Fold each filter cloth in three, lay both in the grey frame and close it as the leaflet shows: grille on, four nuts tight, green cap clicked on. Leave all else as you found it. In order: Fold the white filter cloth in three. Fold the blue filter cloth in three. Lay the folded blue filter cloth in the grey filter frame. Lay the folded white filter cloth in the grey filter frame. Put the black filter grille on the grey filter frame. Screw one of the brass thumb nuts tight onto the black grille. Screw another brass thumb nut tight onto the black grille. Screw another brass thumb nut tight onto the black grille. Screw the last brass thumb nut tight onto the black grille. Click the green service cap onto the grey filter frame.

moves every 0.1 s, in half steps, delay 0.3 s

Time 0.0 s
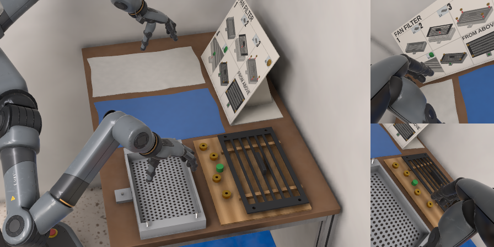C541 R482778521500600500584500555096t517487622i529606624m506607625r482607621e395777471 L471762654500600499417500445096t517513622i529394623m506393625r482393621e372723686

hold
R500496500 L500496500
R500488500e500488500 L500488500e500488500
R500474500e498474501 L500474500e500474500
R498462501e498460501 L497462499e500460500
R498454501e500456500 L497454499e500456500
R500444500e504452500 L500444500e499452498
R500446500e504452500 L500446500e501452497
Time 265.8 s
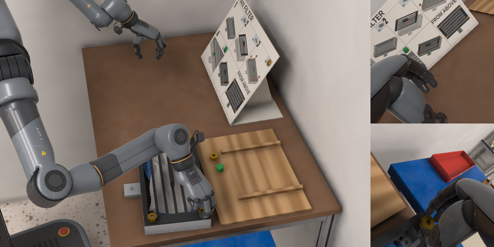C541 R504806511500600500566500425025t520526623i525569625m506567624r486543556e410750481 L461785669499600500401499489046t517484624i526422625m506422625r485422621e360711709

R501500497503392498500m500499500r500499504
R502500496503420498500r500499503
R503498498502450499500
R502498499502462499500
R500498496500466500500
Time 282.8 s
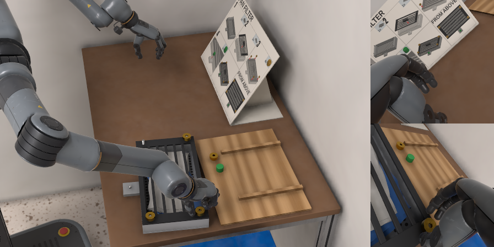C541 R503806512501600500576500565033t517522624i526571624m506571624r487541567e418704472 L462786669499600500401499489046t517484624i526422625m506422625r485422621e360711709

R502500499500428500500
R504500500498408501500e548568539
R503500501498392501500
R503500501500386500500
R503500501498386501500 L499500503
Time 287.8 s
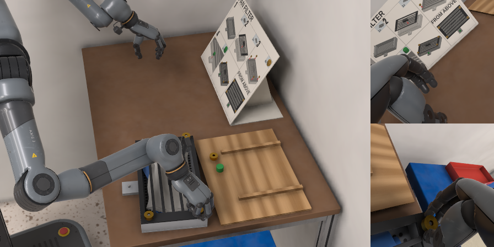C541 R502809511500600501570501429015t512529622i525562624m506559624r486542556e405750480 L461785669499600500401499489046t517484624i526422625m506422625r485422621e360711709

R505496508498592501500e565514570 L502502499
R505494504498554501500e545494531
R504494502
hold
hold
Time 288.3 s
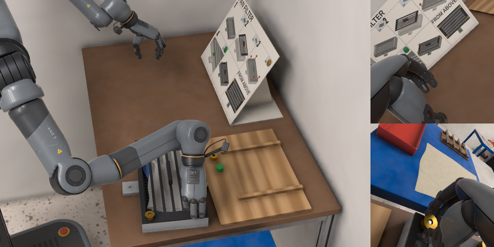C541 R502810512500600500489500401015t514530622i525563624m506559624r486542556e420763501 L461786669499600500401499489046t517484624i526422625m506422625r485422621e360711709

R504492502500492500500t504521493i499488496m500490495
R504490502500482500500t501505499i500497499m500498499
R504486502500464500500t500499500i500501500m500501500
R504482502500440500500t500499500i500501500m500501500
R501482502500414500500t500499500i500501500m500501500e459458422
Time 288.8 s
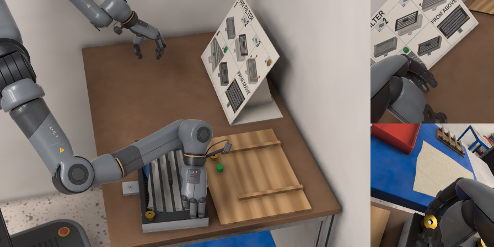C541 R502809512500600500490500401016t515529623i525563624m506559624r486542556e422762501 L461786669499600500401499489046t517484624i526422625m506422625r485422621e360711709

R498488501500396500500t500498499i500502499m500501499e446440409
R498492501502390499500t500494500i501506500m500509500r500499502e441428412
R499498503503386501500t501495500m500512499r500499505e444420422
R497502502503386501500m500509500r500499505
R498500501502386499500t501499501i500501500m500503500r500499506e469406446
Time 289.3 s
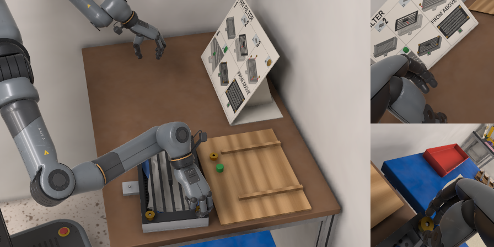C541 R503806512500600499558500418022t515526623i525567624m506562624r486542556e413753485 L461785669499600500401499489046t517484624i526422625m506422625r485422621e360711709

R498500501502388499500t501500501r500499505
R499502498503394501500r500499504
R501500497503422498500e543392494
R504498495503454498500r500500501
R502500496500470500500r500500501
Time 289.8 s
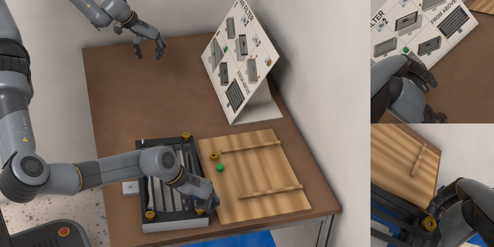C541 R502806513499600499599501510034t516522624i526572625m506572624r487540565e404729469 L461786669499600500401499489046t517484624i526422625m506422625r485422621e360711709

R501500497500472500500
R498498497501470502500
R500498493500472500500e529458517
R505498492499474498500
R499502498498468501500
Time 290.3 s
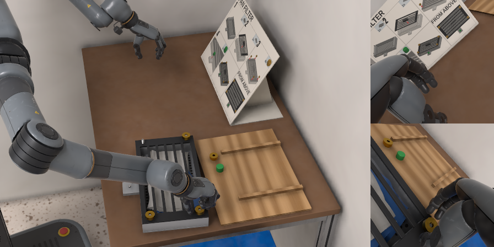C541 R502806513500600500586500551033t516522624i526572625m506572624r487540567e414708470 L461786669499600500401499489046t517484624i526422625m506422625r485422621e360711709

R499498503501458502500
R498498504501450502500
R498498501500448500500
R500500500500446500500
R502500499501426502500e524568520
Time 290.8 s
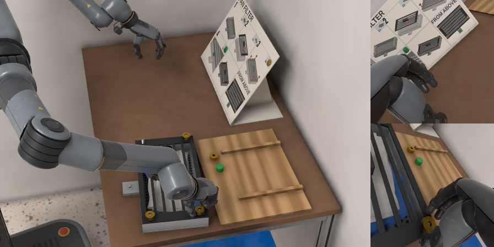C541 R503806512500600500566500575033t516522624i526572625m506572624r487540567e418706472 L461786669499600500401499489046t517484624i526422625m506422625r485422621e360711709

R504500500500402500500
R506500501500390500500 L501500502
R503502501498386501500
R502500499498386501500
R500498500498386501500e577518582
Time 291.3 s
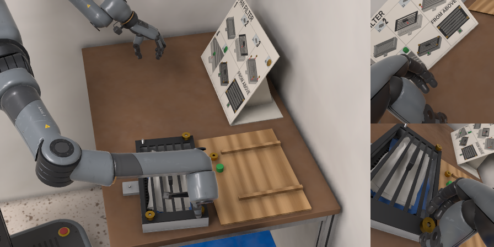C541 R503806512501600501501499600033t517522624i526572625m506572624r487540567e423724476 L461786669499600500401499489046t517484624i526422625m506422625r485422621e360711709

R502502499497388499500
R502506499496394500500
R501506497496430500500
R501502497496472500500
R500502496
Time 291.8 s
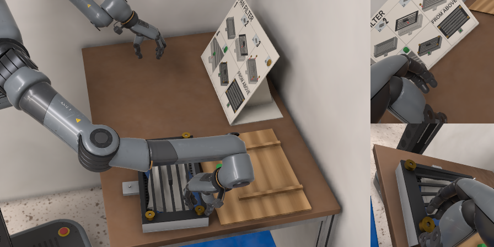C541 R503807513500600502414499550033t517522624i526572625m506572624r487540567e442733496 L461786670499600500401499489046t517484624i526422625m506422625r485422621e360711709

hold
Rt500503500i500498500m500499501
R499504503500500500500t500506500i500495500m500496501
R498510504m500495500
R498510504t500505500i500495500m500494500 L500500500
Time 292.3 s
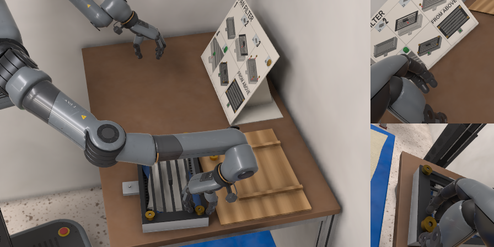C541 R503807512500600500405500530033t517522624i526572625m506572624r487540567e445734501 L461786669499600500401499489046t517484624i526422625m506422625r485422621e360711709

R499506503t500499500i500495500m500494500
R499502503500506500500i500495500m500495500
R499500503500514500500i500499500m500494500
R498500501500530500500i500501500m500494500
R500500500500546500500t501507499i500496499m500498499
